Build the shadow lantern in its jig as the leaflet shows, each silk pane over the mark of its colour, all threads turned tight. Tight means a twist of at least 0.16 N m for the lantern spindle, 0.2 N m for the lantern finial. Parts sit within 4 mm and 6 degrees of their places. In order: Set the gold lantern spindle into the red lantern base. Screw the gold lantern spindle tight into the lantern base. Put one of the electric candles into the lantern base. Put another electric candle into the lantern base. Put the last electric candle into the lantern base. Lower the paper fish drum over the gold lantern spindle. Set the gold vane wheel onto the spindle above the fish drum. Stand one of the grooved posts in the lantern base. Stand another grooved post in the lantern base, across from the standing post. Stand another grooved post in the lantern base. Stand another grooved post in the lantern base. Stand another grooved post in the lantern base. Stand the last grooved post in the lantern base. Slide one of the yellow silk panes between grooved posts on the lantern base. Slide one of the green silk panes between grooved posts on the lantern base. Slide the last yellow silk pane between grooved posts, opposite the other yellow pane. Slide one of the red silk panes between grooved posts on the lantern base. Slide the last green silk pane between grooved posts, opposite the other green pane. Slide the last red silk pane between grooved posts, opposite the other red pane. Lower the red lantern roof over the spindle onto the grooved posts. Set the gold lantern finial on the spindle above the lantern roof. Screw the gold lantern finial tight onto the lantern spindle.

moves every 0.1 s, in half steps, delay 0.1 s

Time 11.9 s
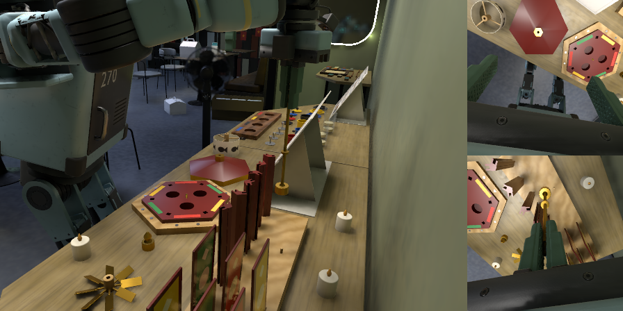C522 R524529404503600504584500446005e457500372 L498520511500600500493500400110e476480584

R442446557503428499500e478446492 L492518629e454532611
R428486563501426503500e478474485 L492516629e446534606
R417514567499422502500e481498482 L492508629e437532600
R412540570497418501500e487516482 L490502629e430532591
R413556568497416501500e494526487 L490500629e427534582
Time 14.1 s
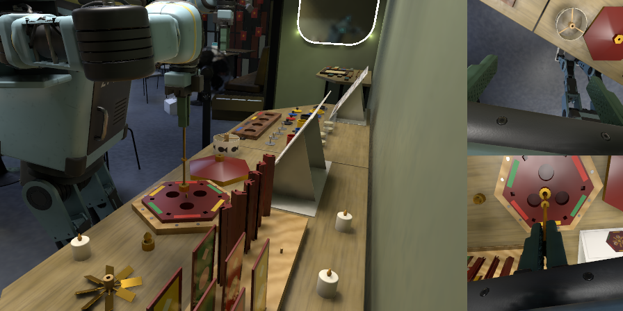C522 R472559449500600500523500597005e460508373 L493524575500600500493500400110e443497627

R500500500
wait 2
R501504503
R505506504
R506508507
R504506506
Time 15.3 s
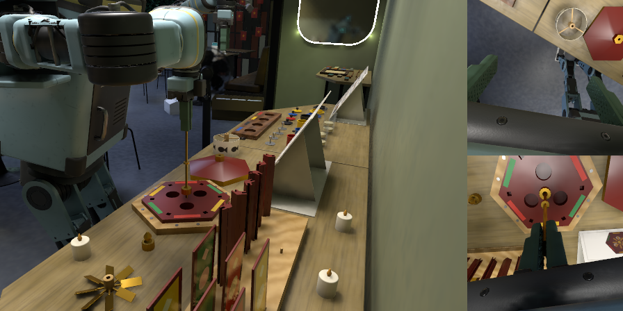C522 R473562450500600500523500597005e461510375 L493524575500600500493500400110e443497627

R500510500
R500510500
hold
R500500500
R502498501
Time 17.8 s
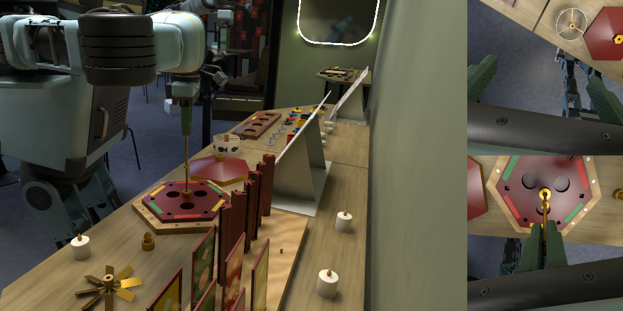C522 R474565450500600500473500404005e460510374 L493524575500600500493500400110e443497627

R500498500498616499500
R500498500498618499500e499492502
R500498500498618499500
R500498500498610499500
R500498500498570499500
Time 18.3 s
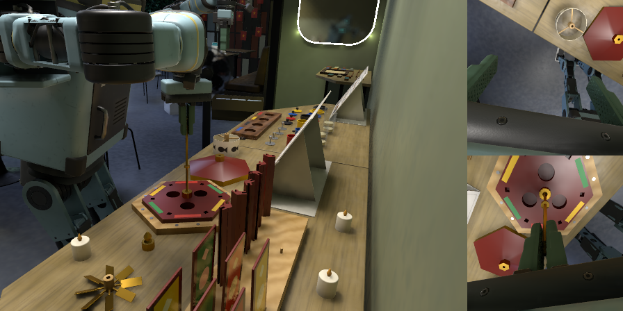C522 R474565450500600501403500477005e460510374 L493524575500600500493500400110e443497627

hold
R500498500500504500500
hold
hold
R502500501500454500510
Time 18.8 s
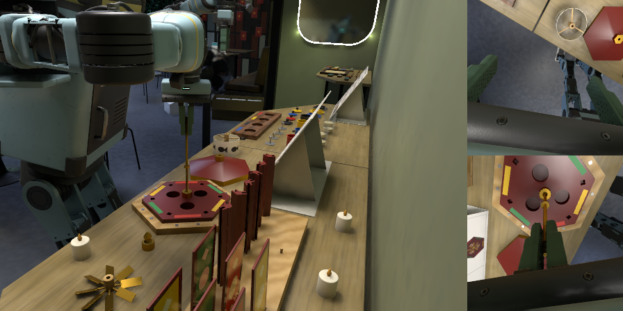C522 R474565450500600501401500488005e460510374 L493524575500600500493500400110e443497627

R501500503500406500509e503496503
R499500502499388502500
R498500499499386502500
R498500499500386500500
R500500500500388500500e500498500
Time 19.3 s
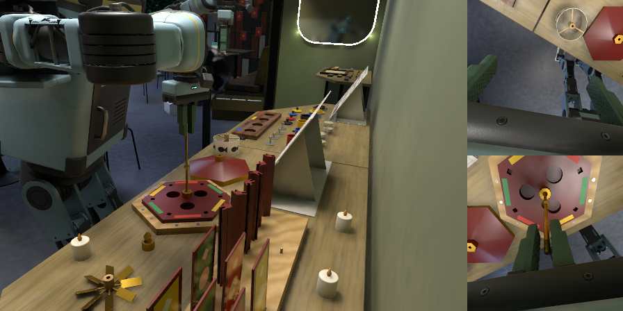C522 R474565450500600500445500417014e460510374 L493524575500600500493500400110e443497627

R500500500500388500500
R500500500500388500500
R500500500499386502500
R500498500499386502500
R500500500502386501500e500498500
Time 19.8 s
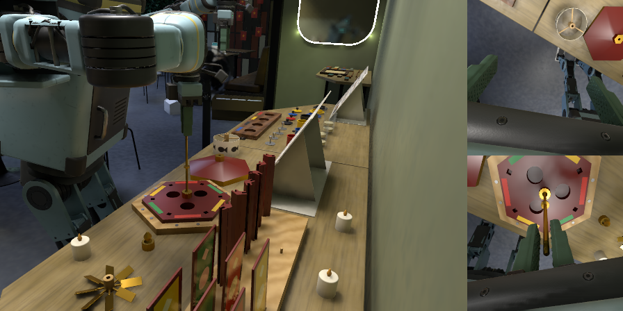C522 R474565450500600499545500411014e460511375 L493524575500600500493500400110e443497627

R500500500502388501500
R500500500500388500500
R500500500500386500500
R500500500500386500500e500498500
R500500500500388500500
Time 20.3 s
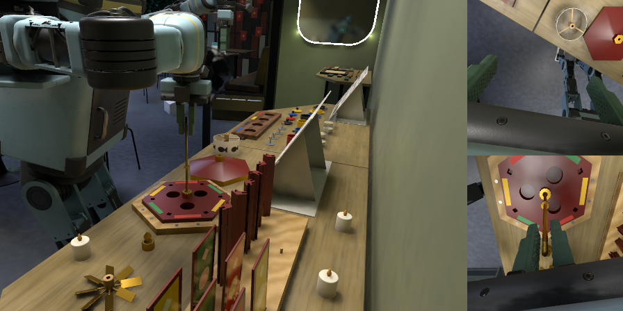C522 R474565450500600500600500495014e461512374 L493524575500600500493500400110e443497627

R500500500500388500500
R500500500499386502500
R500500500499386502500e500498500
R500500500500388500500
R500500500502388501500
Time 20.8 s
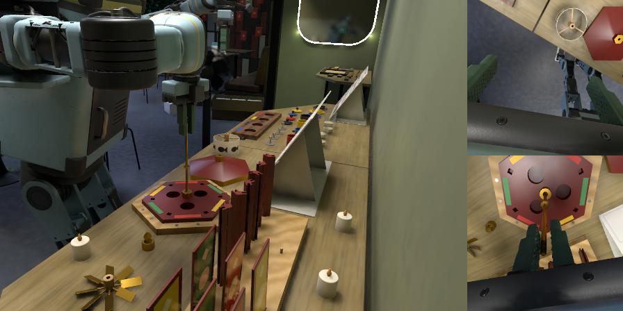C522 R474565450500600500546500589014e461512375 L493524575500600500493500400110e443497627

R500500500502386501500
R500500500500386500500e500498500
R500500500500388500500
R500500500500388500500
R500500500500388500500
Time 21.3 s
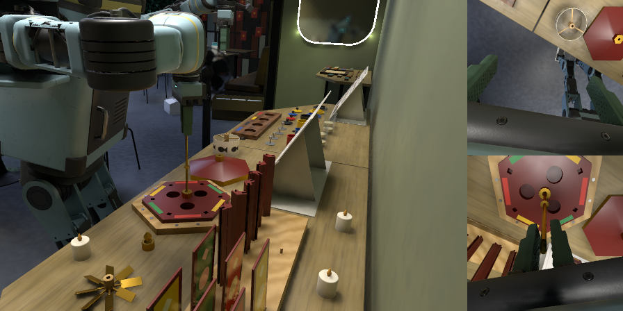C522 R474565450500600500445500584014e460512374 L493524575500600500493500400110e443497627

R500500500500388500500e500498500
R500500500500394500500
R500500500500434500500
R500500500499476502500
hold
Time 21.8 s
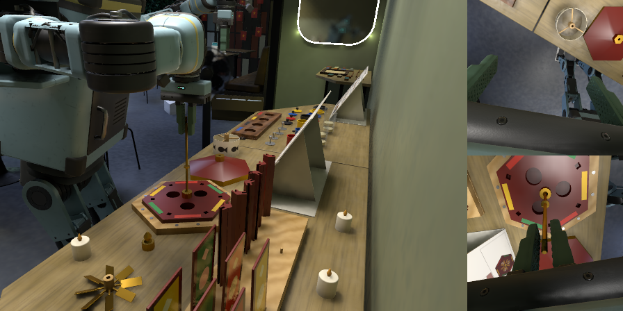C522 R473565450500600500404500527014e460513375 L493524575500600500493500400110e443497627

hold
R500500500501546498486
R500500500501594498500
R500500500500612500500e501496498
R500500500500612500500
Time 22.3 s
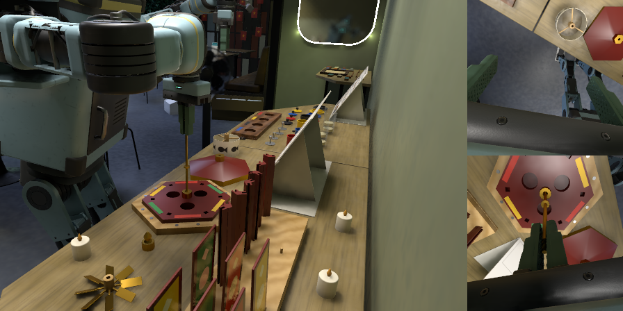C522 R474565450500600500431500573005e460512374 L493524575500600500493500400110e443497627

R500500500500614500500
R500500500500614500500
R499500502498614499500e501494503
R499500502498614499500
R499500502498614499500
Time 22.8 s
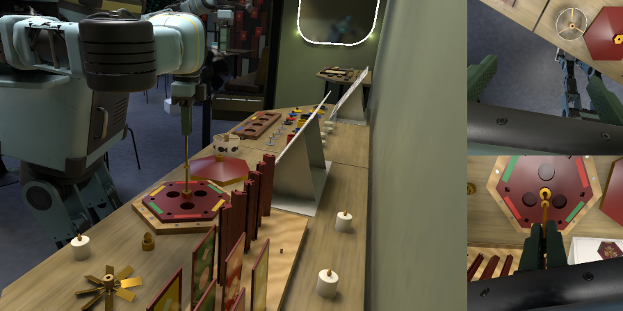C522 R474565450500600500519500598005e460512374 L493524575500600500493500400110e443497627

R499500502500614500500e500496500
R499500502500614500500
R502500501498612499500
R501500503498614499500
R501502503498614499500e503496503
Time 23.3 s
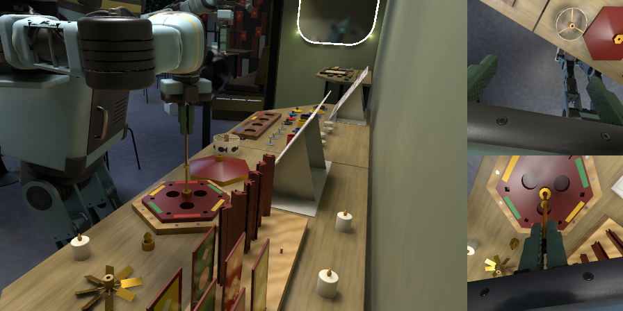C522 R474565450500600500595500532005e460512374 L493524575500600500493500400110e443497627

R501502503498614499500
R502502501498614499500
R501502503500614500500e502496501
R501502503500614500500
R501502503498612499500
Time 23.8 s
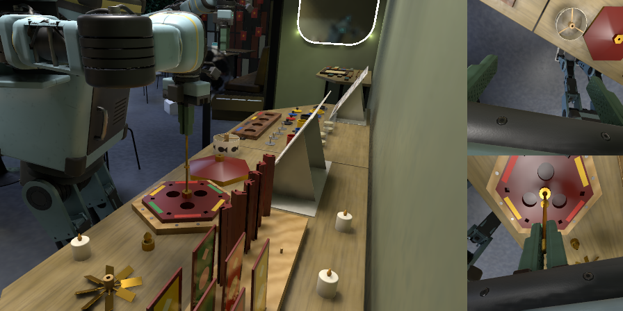C522 R473565450500600500567500426005e460511374 L493524575500600500493500400110e443497627

R501502503498612499500
R502502501500614500500e499496502
R502502501500614500500
R504500501500612500500
R504500501500614500500
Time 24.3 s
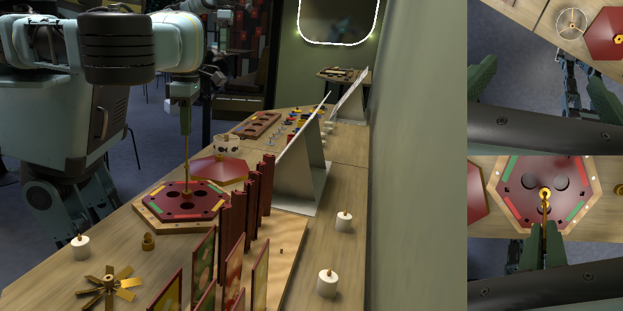C522 R473565450500600500469500405005e460511374 L493524575500600500493500400110e443497627

R504500501500614500500e502494501
R502500501498614499500
R503500499498614499500
R503500499500604500500
R503500499500566500500
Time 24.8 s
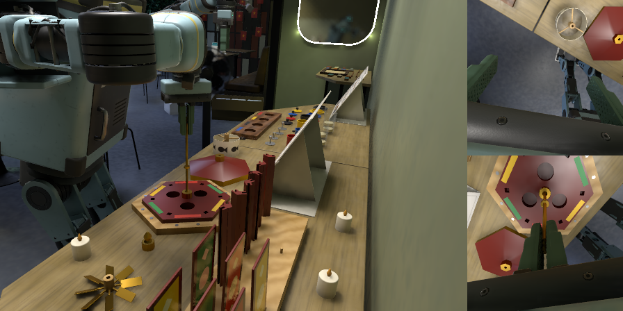C522 R473565450500600501403500478005e460510374 L493524575500600500493500400110e443497627

R502500501498526499500
hold
hold
R501500498500452500510e498494499
R501500498500404500509
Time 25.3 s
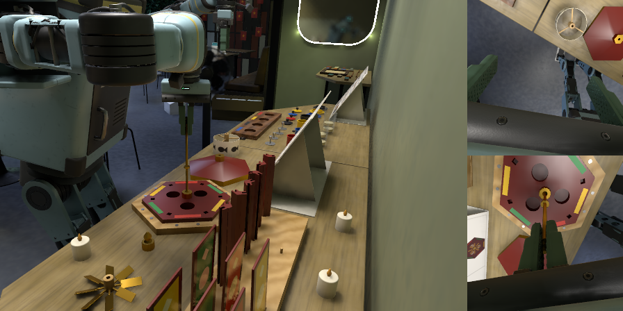C522 R474565450500600500403500477014e460510374 L493524575500600500493500400110e443497627

R500500500499386502500
R500500500499386502500
R500500500500386500500e500500500
R500500500500386500500
R500500500500386500500
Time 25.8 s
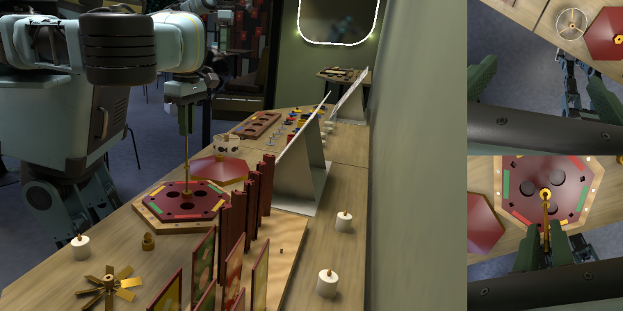C522 R474565450500600500462500407014e460511374 L493524575500600500493500400110e443497627

R500502500499386502500
R500500500499386502500e500498500
R500500500502386501500
R500500500502386501500
R500502500500386500500
